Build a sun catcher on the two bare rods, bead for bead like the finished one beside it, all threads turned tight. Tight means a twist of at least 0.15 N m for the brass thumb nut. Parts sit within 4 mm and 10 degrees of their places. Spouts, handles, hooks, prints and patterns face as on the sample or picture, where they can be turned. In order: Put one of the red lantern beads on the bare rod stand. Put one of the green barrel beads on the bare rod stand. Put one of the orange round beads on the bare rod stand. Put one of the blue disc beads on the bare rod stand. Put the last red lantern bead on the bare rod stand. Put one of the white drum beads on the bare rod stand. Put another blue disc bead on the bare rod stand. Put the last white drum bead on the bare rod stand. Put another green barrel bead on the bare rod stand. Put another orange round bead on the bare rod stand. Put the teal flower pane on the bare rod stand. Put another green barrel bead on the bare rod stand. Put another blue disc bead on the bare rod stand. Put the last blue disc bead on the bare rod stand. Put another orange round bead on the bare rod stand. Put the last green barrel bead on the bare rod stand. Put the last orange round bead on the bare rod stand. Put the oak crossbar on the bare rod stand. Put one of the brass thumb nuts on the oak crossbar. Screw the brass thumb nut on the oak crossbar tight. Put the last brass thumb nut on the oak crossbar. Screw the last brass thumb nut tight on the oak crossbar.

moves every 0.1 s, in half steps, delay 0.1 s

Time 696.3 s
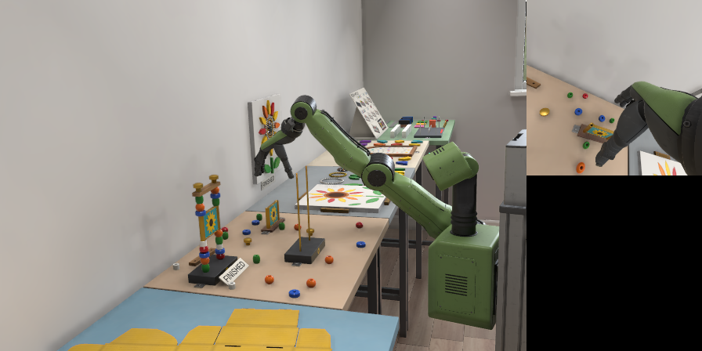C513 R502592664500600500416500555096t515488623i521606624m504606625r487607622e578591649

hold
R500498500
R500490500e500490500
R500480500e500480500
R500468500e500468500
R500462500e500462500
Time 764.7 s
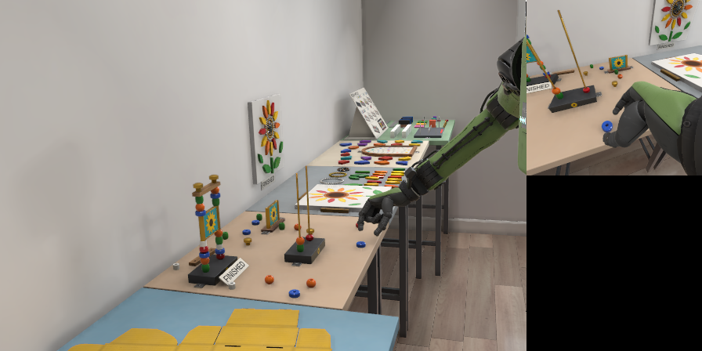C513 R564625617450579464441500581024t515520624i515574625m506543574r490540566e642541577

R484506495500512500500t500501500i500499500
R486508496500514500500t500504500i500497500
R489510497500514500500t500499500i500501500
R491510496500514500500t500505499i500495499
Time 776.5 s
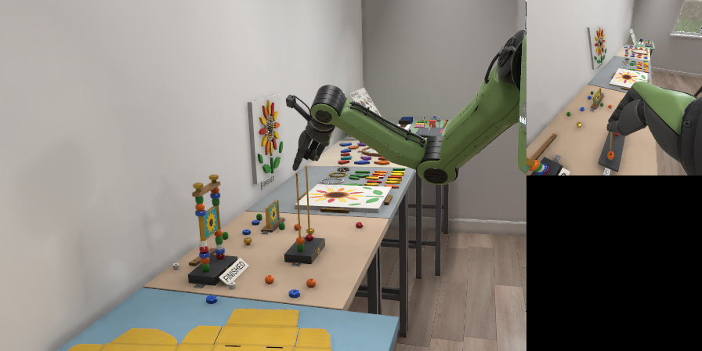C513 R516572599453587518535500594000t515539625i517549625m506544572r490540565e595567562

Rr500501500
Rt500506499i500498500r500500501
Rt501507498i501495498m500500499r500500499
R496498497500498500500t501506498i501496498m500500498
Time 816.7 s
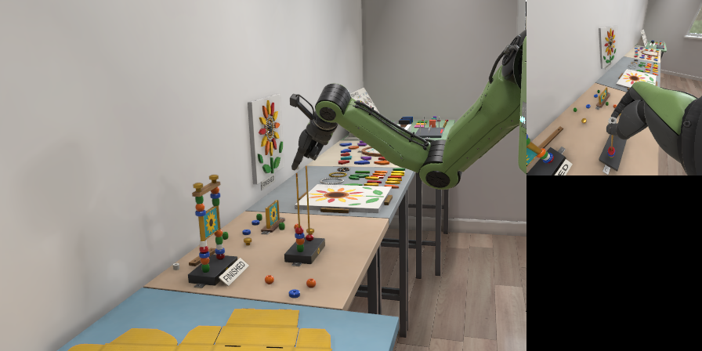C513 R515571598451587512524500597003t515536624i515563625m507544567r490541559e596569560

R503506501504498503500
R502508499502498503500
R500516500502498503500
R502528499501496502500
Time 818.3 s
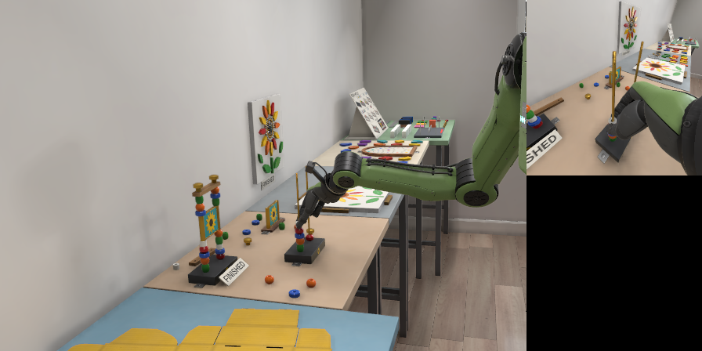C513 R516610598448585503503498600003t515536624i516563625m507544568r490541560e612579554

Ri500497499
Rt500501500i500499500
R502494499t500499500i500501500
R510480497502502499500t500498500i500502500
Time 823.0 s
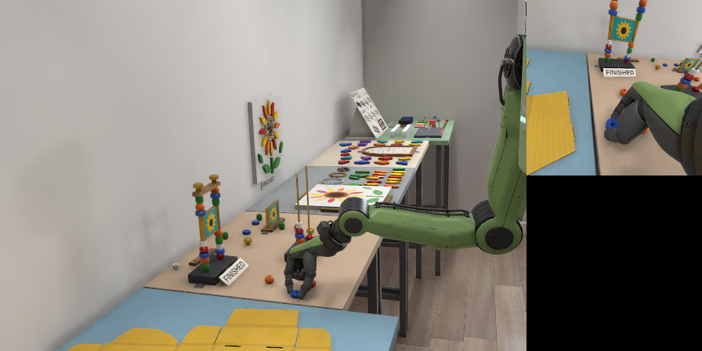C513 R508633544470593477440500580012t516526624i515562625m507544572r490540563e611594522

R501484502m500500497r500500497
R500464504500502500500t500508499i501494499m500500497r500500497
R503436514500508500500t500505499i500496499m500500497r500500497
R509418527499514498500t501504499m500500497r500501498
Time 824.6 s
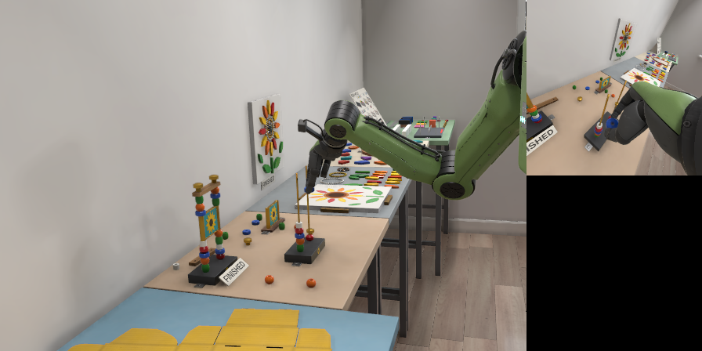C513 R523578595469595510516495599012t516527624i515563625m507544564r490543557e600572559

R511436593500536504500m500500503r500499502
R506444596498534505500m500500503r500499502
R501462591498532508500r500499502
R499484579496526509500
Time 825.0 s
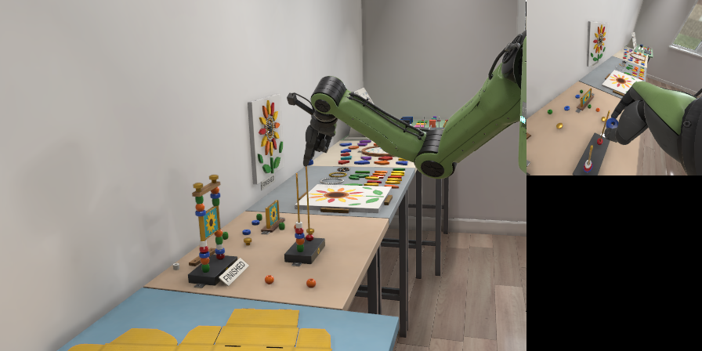C513 R524569612468594515536498593012t516527624i515564625m507544567r490541559e593561566

R500508548498516508500t501505499i501494499
R500522521t501506499
R502520503501502502500t501505499r500501499
Rt500504500i500496499
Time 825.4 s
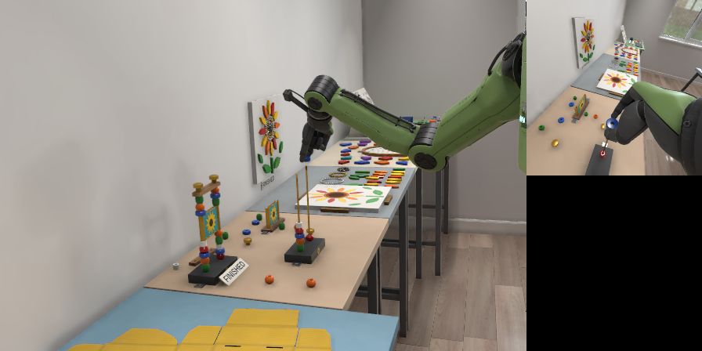C513 R523571619466593516543500590012t516527624i515563625m507544567r490541560e592560566

hold
Rr500499501
Rm500500501
hold
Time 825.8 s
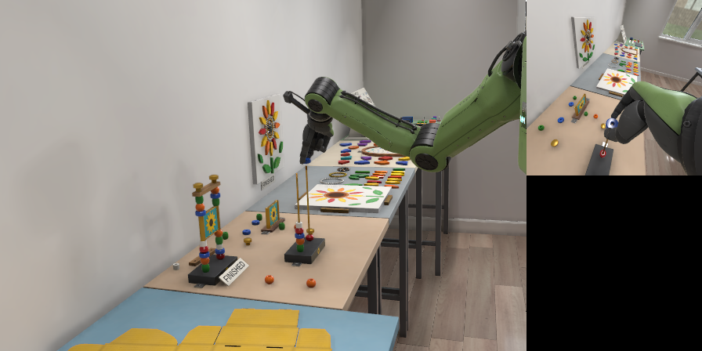C513 R524572619466593516544500590012t516526625i515563625m507544568r490541560e592560566

hold
R502500499
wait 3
R500508500500498500500
R499516498
R499522498502500503500
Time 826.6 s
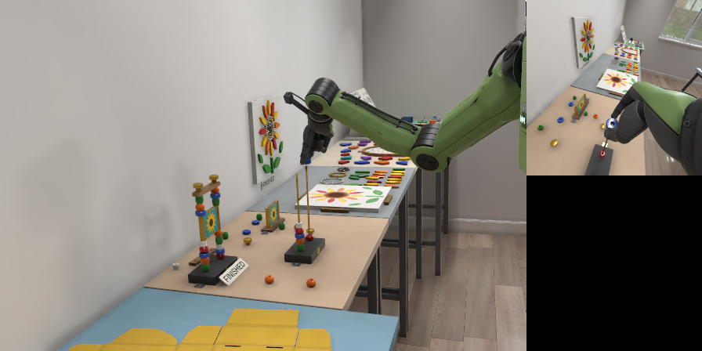C513 R524573619466593516543500590012t516526625i515563625m507544568r490541560e593561566

R502522499505504509500
R503522498510506517500
R505520497515508526500
R506518494516504528500
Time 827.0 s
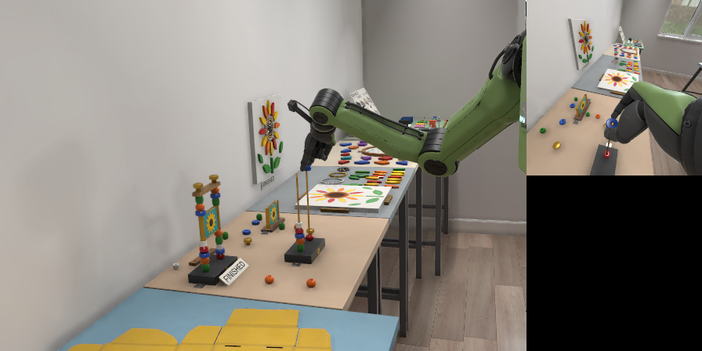C513 R524578619457587523546499589012t516526625i515563625m507544568r490541560e600564566

R505518497514500524500
R503532498507496517500
R502552499503492510500
R500580500502486503500
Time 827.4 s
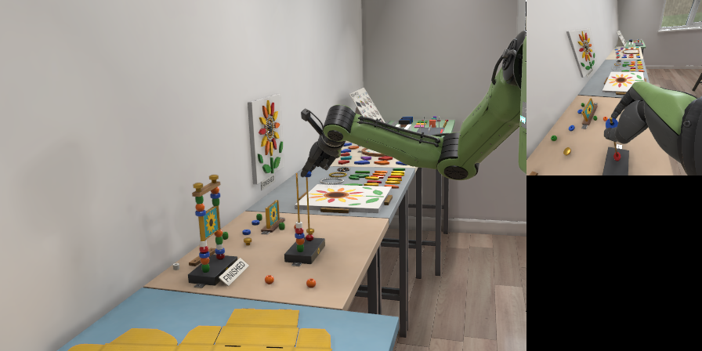C513 R524584619445579528545499590012t516526625i515563625m507544568r490541560e609567566

R501602502500480500500t500505499i501495499
R501614502500476500500t500506498i501494498m500500499r500501499
R501616502500472500500t500507498i501493498
R501610502500472500500t500508498i501493498m500500498r500501498
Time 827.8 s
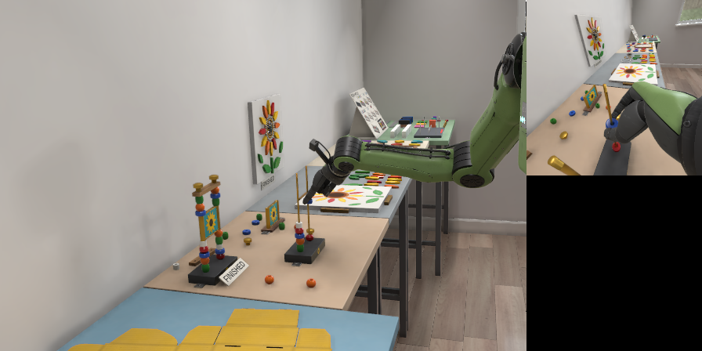C513 R524606619441579519529500596012t516527624i515563625m507544567r490542560e616572562

R501596502500476500500t500509498i501492498m500500497r500501498
R500574500500482500500r500501497
R500550500500488500500m500501498
R500526500m500501498
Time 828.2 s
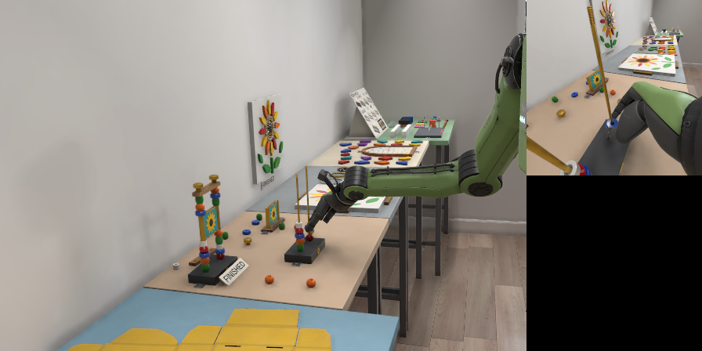C513 R524622619439579510516500599012t516527624i515563625m507544564r490543557e617575559

hold
Rt499507498
R500500500t499505499i501495499m500500501r500500501
Rt499503499i500497499r500499501
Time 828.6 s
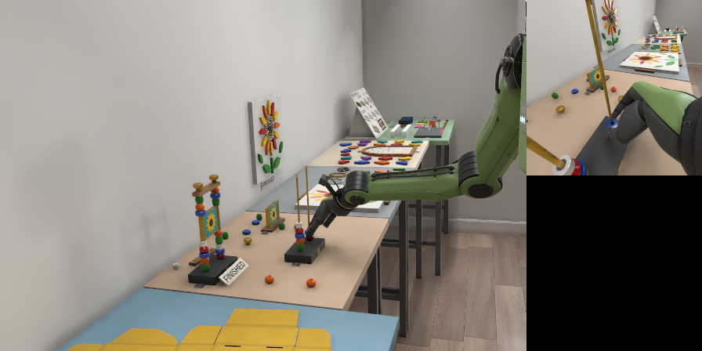C513 R524623619439579510516500599012t516527624i516563625m507545563r490543557e616575558

R500498500t500501500i500499500r500500501
R502494499502500499500t501500500i500501500m500500499r500500499
R505484497505496497500t500498500i500502500
R511474499510490494500t500497500i500503500
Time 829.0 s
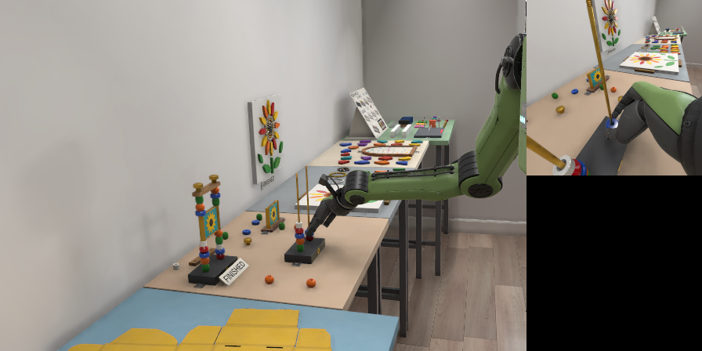C513 R525621619440579510515498599014t516526624i515564625m507545563r490543556e617575559

R520472503516482491500t500495500i500507500m500499503r500499503
R526480506520476491500t499497500m500499506r500499505
R529486511522470490500r500499505
R532490516522470490500m499500506r500499505
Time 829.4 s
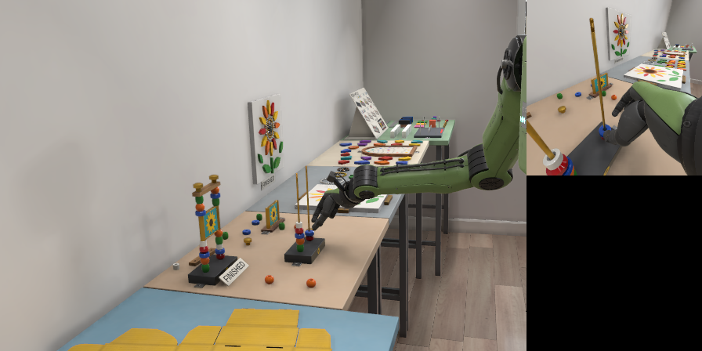C513 R530617620443581512498485599020t516522624i515571625m507544568r490542561e626571563

R533492518521470488500m499500506r500499505
R533492518521470488500r500499504
R530492517520470486500
R531492519522470485500m500500501
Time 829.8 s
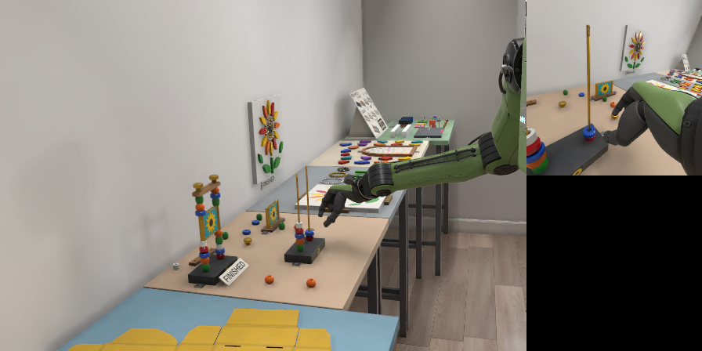C513 R536615624448584512476471593021t515522624i515572625m506544573r490540566e634563568

R531494519520470486500
R530494517519470485500
R532494516519470485500
R532492516519468485500
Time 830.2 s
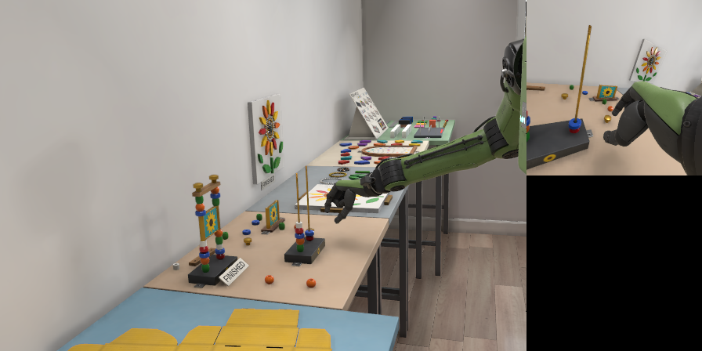C513 R543614628454588514453463580021t515522624i515572625m506543574r490540566e639554573

R533492518516468484500
R530492517516470484500
R530492517518470483500
R530492517518470483500
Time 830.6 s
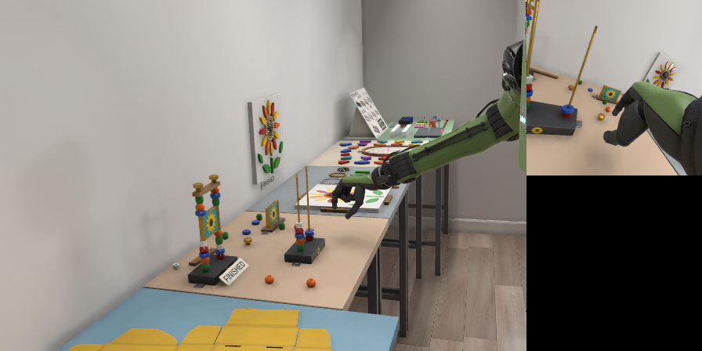C513 R550613632462591516430460560021t515522624i515572625m506543574r490540566e641545577

R533492518517470481500
R535492517515470482500
R532490516515470482500
R532490516516470484500
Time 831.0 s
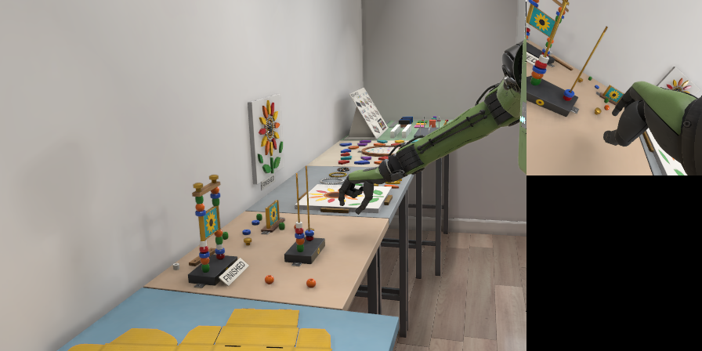C513 R557611636469593519417464542021t515522624i515572625m506543574r490540566e641537580

R533490518518468483500
R535492517518468483500
R536492514517470481500
R536490514515470482500
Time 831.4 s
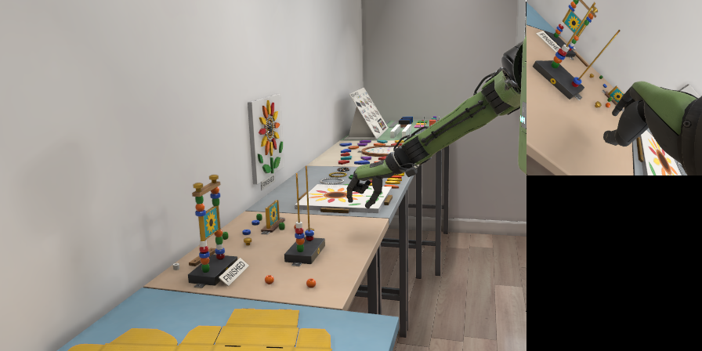C513 R564610639475594524406471518021t515522624i515572625m506543574r490540566e640531582

R536490514515470482500
R537490516518470483500
R537490516518470483500
R536490514516470484500
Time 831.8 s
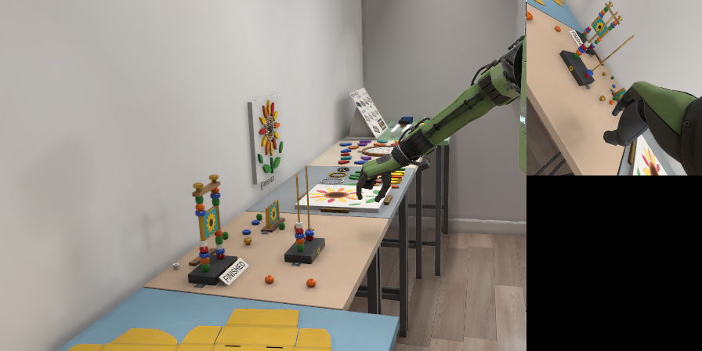C513 R572608643481593531402482494021t515522624i515572625m506543574r490540566e638526584

R532490512514474485500
R529492511513478486500
R521494509510482490500
R514496504505488493500
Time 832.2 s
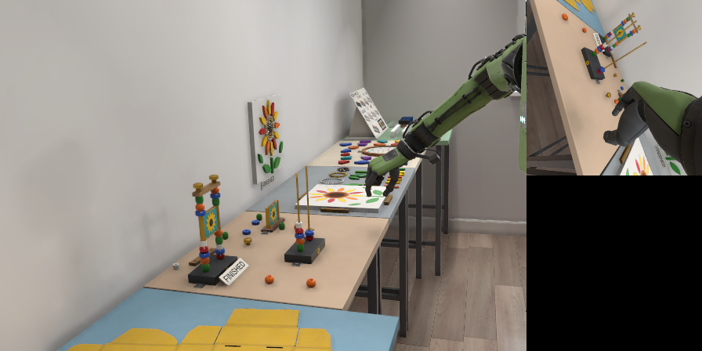C513 R577606646483592537403492476021t515522624i515572625m506543574r490540566e636522584

R508498502503494496500
hold
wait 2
R497496499
R497488499e500488500
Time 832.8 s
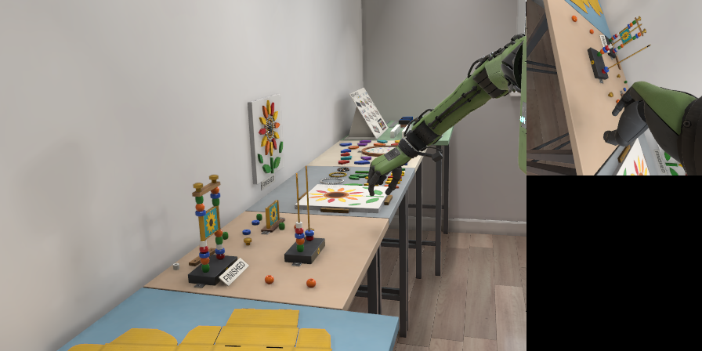C513 R579606646484591537404494473021t515522624i515572625m506543574r490540566e636522585

R500476500e500474500
R502462499e500462500
R501452497e498454501
R501442497e497448502
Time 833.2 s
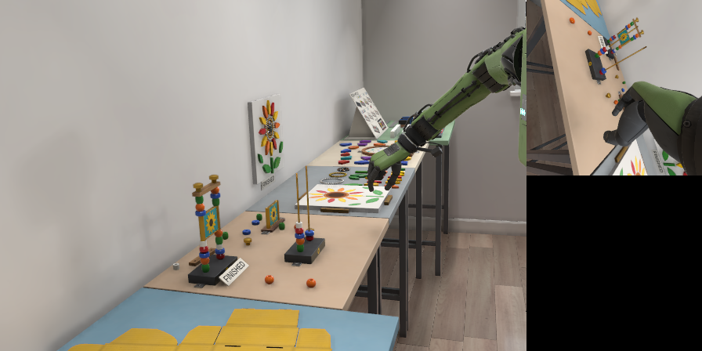C513 R578599646484591537404494473021t515522624i515572625m506543574r490540566e636515585

R501444497e497448502
R501446497e498450501
R501452497e500452500
R501450497e500452500
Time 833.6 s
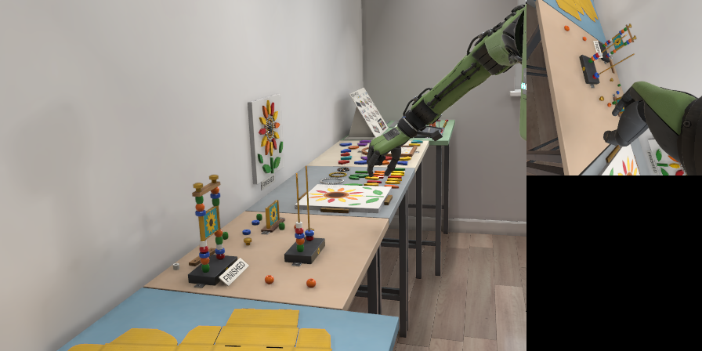C513 R578589646484592536404494473021t515522624i515572625m506543574r490540566e635504585

R503450496e500454500
R501448497e498452501
R501448497e498452501
R501450497e498452501
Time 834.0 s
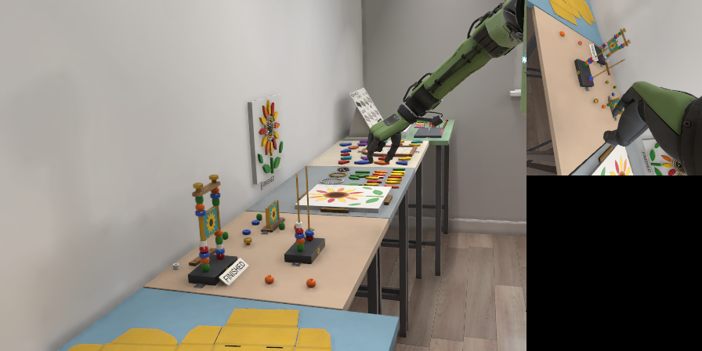C513 R578579646484592536404494473021t515522624i515572625m506543574r490540566e635494585

R501450497e500452500
R503452496e500454500
R503452496e500454500
R501458497e502456499
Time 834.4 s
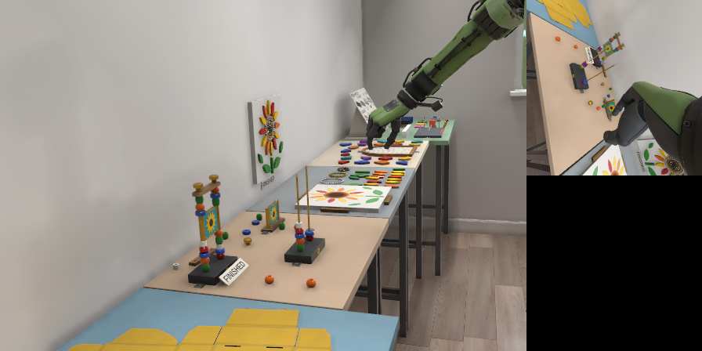C513 R578569646484592536404494473021t515522624i515572625m506543574r490540566e636485585

R501468497e503464498
R501482497e502480499
hold
R498500501
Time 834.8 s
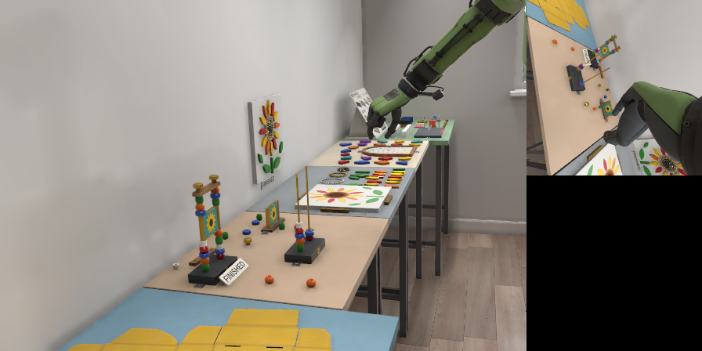C513 R579564646484591537404494473021t515522624i515572625m506543574r490540566e636480585

hold
hold
hold
B500500501
B500500507
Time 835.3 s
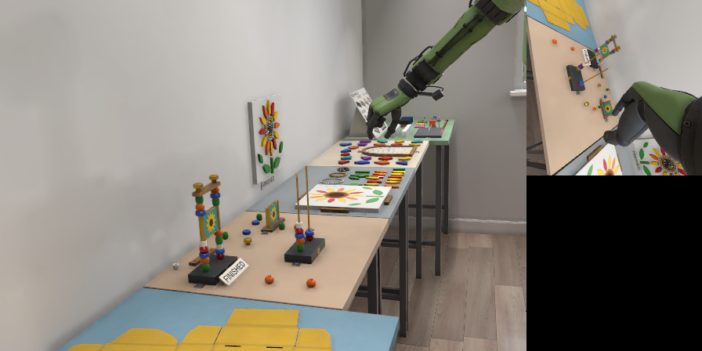C513 R579564646484591537404494473021t515522624i515572625m506543574r490540566e636480585

B500500515
B500500524
R495498498 B500500532
B500500540
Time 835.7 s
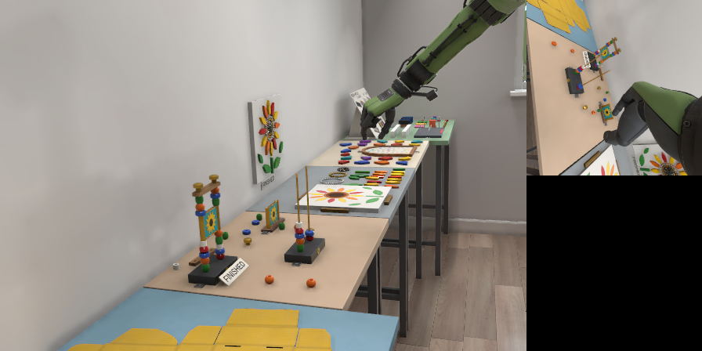C513 R570564644482591536405494469021t515522624i515572625m506543574r490540566e628480585

B500500548
R499500498 B500500554
R499500498 B500500560
B500500566
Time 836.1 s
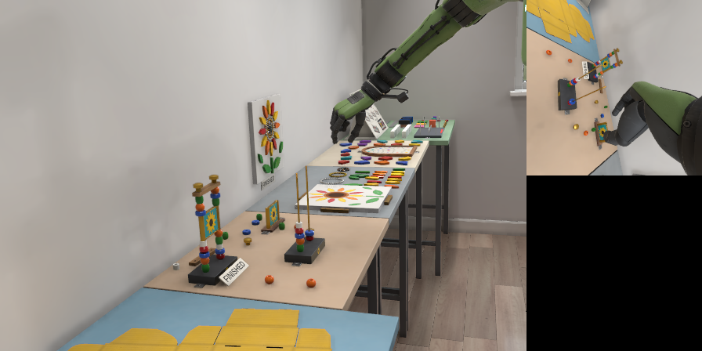C513 R544564633477591534410494456021t515522624i515572625m506543574r490540566e609480583

B500500571
R498498497 B500500576
B500500580
B500500584
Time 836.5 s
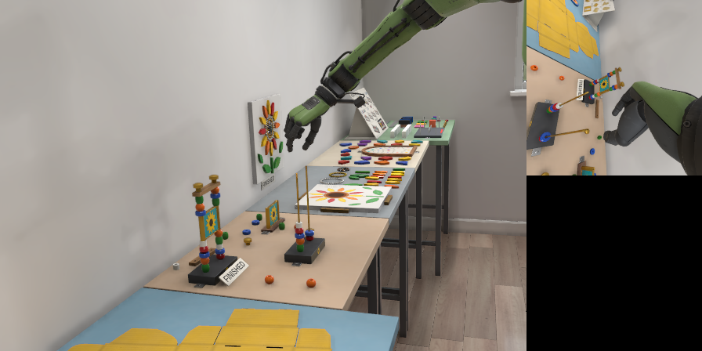C513 R505564608470591527423494436021t515522624i515572625m506543574r490540566e582479576

R499500498 B500500586
B500500588
B500500588
B500500589
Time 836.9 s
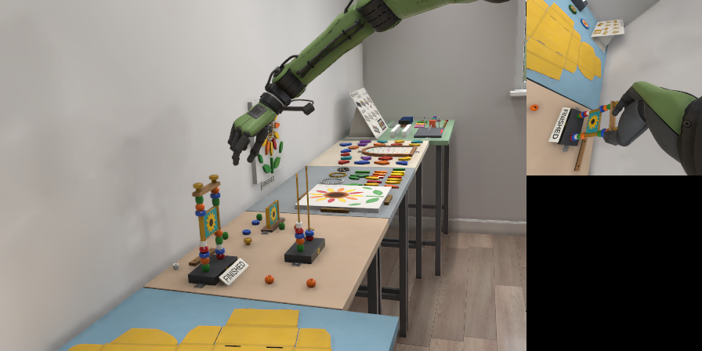C513 R475564578465591520439494421021t515522624i515572625m506543574r490540566e554479561

B500500588
B500500587
B500500584
B500500581
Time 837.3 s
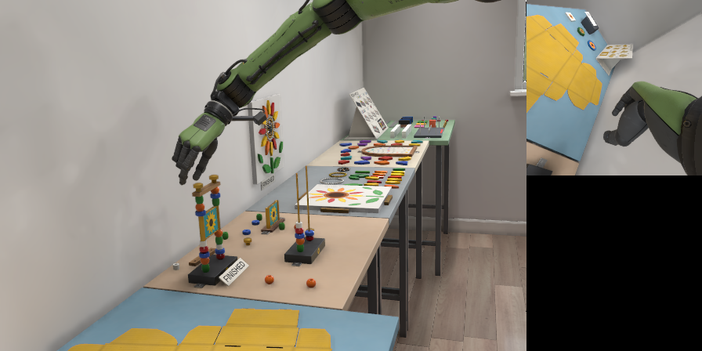C513 R449564536461591511460494408021t515522624i515572625m506543574r490540566e531479540

B500500577
B500500573
B500500567
R501498502 B500500562
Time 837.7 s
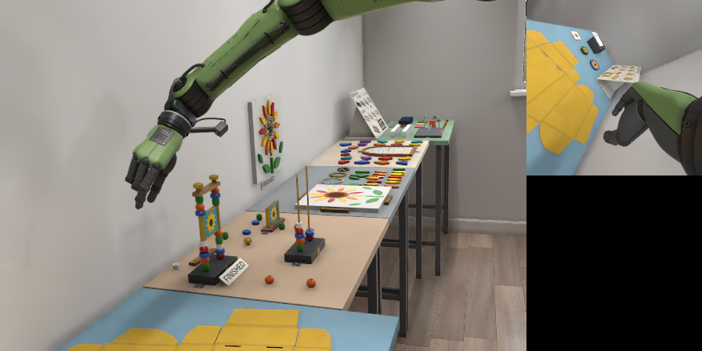C513 R436564496460591502481494402021t515522624i515572625m506543574r490540566e515479518

B500500555
B500500548
R501500502 B500500541
B500500534
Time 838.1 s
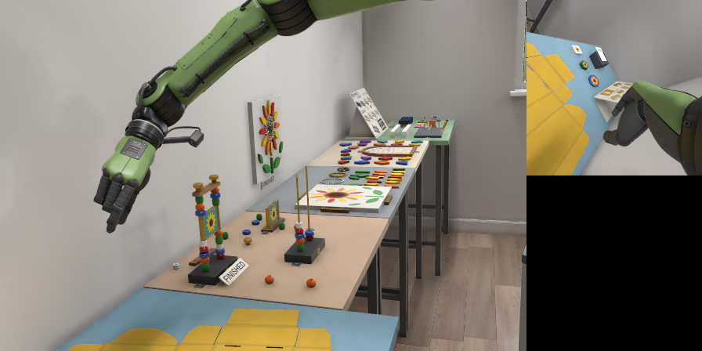C513 R433564466460591496496494400021t515522624i515572625m506543574r490540566e508479501

B500500526
R501500502 B500500517
R500500504 B500500509
hold
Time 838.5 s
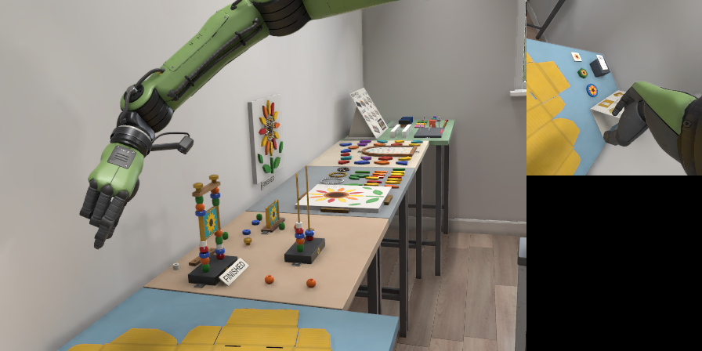C513 R432564453460591493503494400021t515522624i515572625m506543574r490540566e506480494

hold
hold
hold
hold
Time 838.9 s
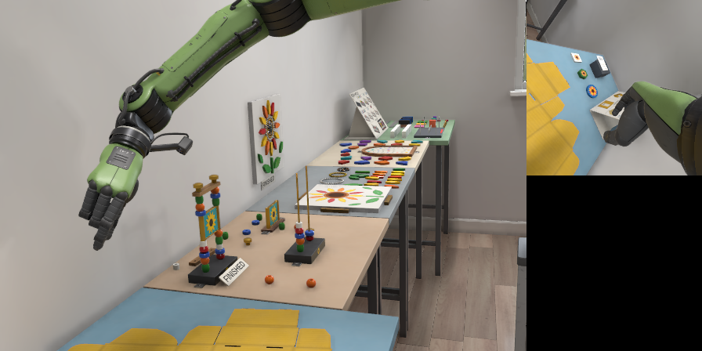C513 R432564453460591493503494400021t515522624i515572625m506543574r490540566e506480494

B498500502
B492500508
B483500516
B474499525
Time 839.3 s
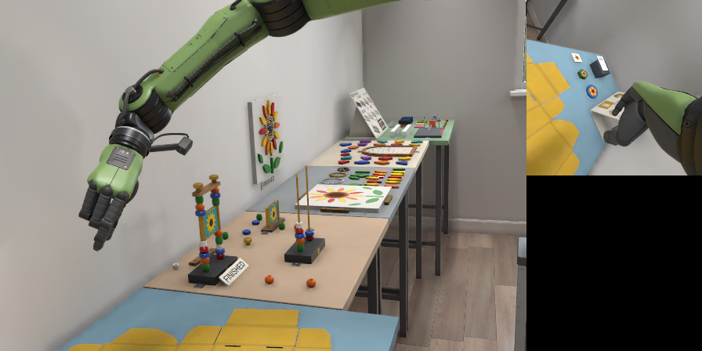C513 R433564452460591493504494400021t515522624i515572625m506543574r490540566e506480495

R504496503 B466499533
B458498540
B451498546
R502500499 B444497553
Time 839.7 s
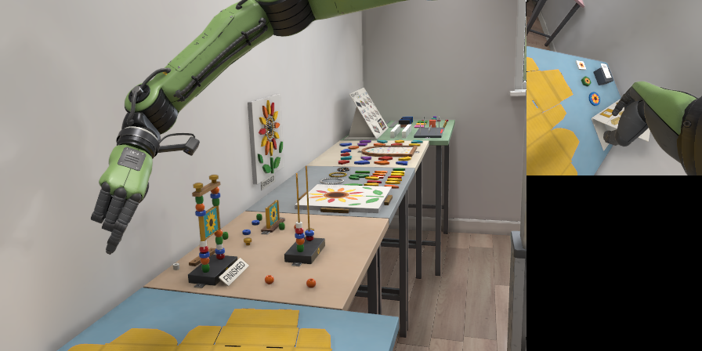C513 R442564445461591488516494401021t515522624i515572625m506543574r490540566e509480496

B439497558
B434496562
B431496565
B428495568
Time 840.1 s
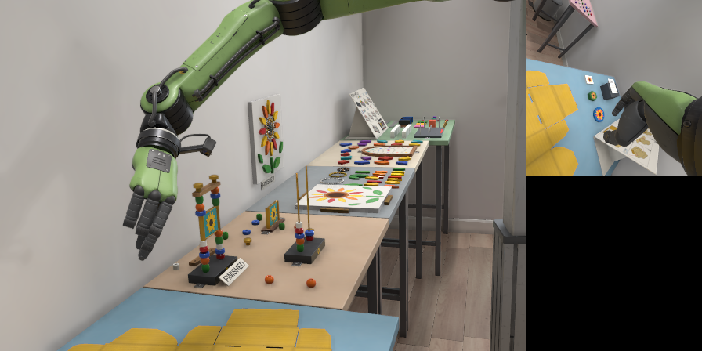C513 R456564437464591481533494406021t515522624i515572625m506543574r490540566e513480499

R500500500 B426495570
B425495571
B425495570
B427495569
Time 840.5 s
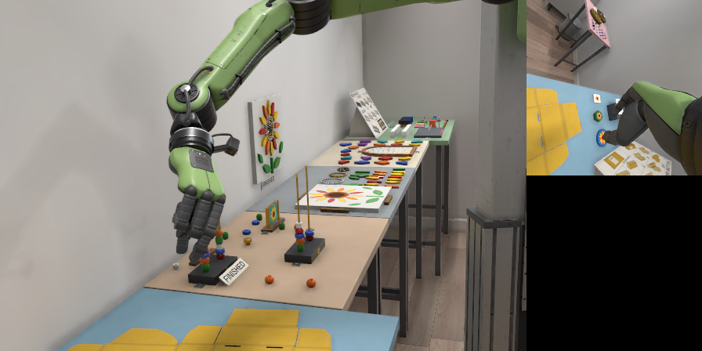C513 R472564432468591475549494413021t515522624i515572625m506543574r490540566e517480504

B429495567
B432495564
B436496559
B442496553
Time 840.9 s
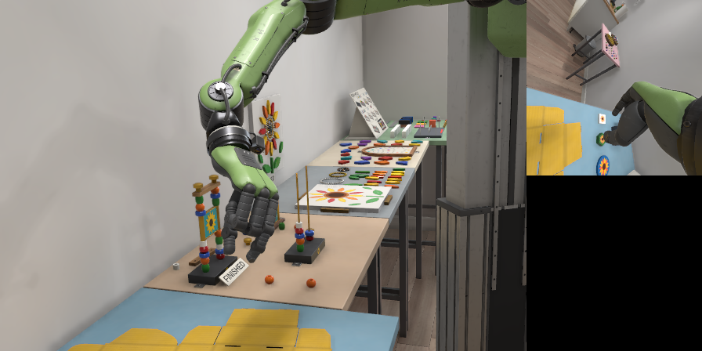C513 R491564429474591469567494426021t515522624i515572625m506543574r490540566e520479508

R498500501 B448497547
B455497542
B462498534
R501502497 B470498527
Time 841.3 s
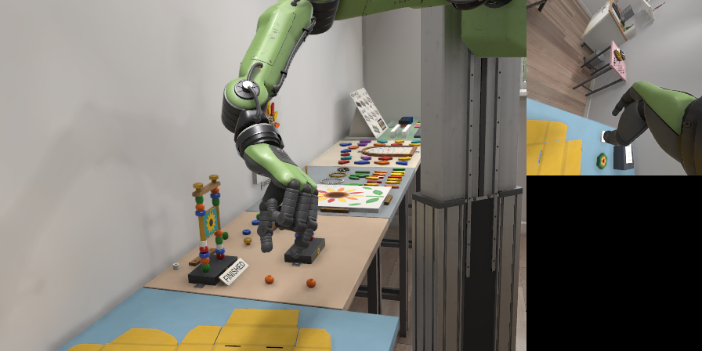C513 R503563430478591466576494435021t515522624i515572625m506543574r490540566e521480512

B478499518
R499500498 B487499510
R497500499
hold
